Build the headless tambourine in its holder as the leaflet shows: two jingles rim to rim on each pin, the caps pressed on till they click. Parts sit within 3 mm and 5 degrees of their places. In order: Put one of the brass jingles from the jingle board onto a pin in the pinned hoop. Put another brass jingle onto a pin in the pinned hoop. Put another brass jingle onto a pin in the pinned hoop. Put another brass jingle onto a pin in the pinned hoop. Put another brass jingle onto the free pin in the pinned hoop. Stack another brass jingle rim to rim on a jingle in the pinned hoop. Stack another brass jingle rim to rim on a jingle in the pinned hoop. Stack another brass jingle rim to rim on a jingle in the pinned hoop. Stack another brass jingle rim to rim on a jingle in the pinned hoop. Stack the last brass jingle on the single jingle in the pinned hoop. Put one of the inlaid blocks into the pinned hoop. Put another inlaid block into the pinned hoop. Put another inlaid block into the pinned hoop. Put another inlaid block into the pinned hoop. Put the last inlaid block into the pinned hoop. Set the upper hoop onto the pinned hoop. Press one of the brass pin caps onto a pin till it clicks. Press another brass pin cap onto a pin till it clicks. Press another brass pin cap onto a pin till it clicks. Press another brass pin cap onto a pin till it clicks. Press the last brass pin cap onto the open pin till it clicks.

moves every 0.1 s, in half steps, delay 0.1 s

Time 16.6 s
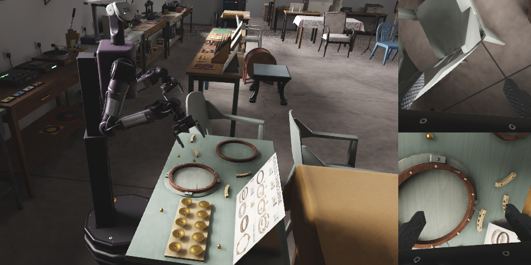C527 R501699608548588496588453509110e392685621 L468699767542588522431547445110e371685716

R552512463502504506500
R565516443503508510500
R560520427505512514467
R547524414507514516500
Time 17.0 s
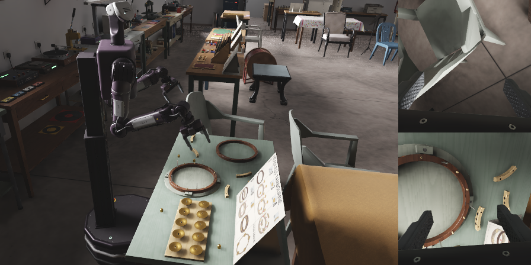C527 R512702600543590496590457505082e408688623 L468699768542588522431547445110e371685716

R523528405507514516500
R499528402507516518500
R477528401505516520500
R463528404503516518500
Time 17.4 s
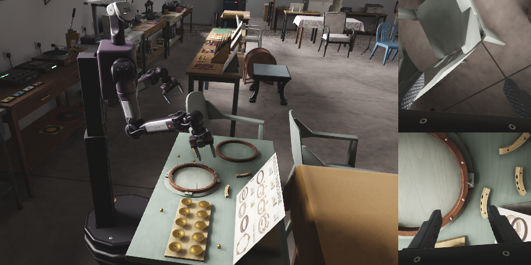C527 R518708580530596498595470493063e426688620 L469699767542588522431547445110e371685716

R453528407503516518500
R447528411503514518500
R444528415503514518500
R446530417503514516500
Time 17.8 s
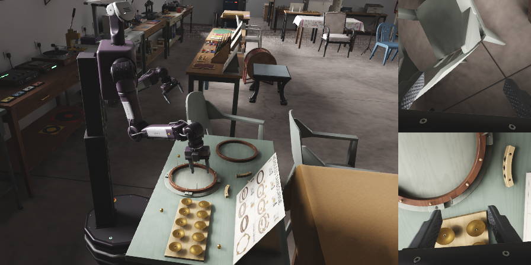C527 R508715559515599499597485481063e430687611 L468699767542588522431547445110e371685716

R450534421501514516500
R454538431501512516500
R466538452499508510500
R479532473500506506500
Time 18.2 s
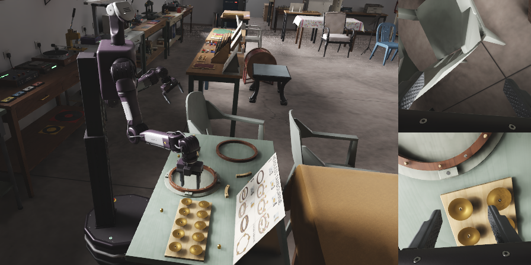C527 R497723542502600501596498471063e431685602 L468699767542588522431547445110e371685716

R491518489
R496504498
hold
hold
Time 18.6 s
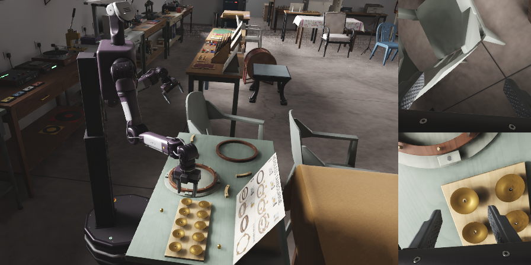C527 R495728538500600501595501468063e431685600 L468699767542588522431547445110e371685716

hold
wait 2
R498498504
hold
hold
